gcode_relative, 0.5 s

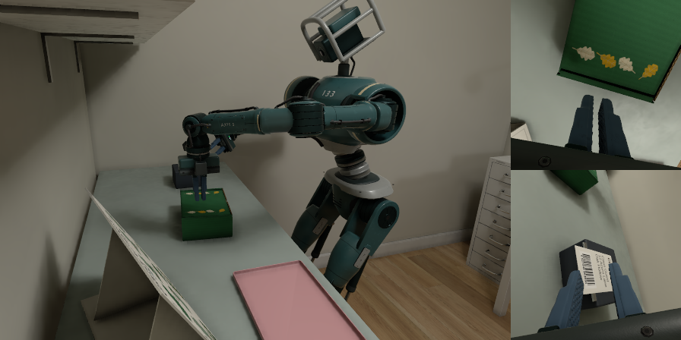R 385 -419 129, 72 59 -36, 46 -3 89, 30. L 566 117 143, -1 0 -100, -100 7 1, 8. Base. Camera 769 1066 532, -35 -89 -30, -93 36 2

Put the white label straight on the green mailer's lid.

T1 G91 G1 X9.3 Y9.6 Z-40.4
T2 G91 G1 X0.0 Y0.0 Z0.0 A0.0 B0.0 C0.0 S9.0
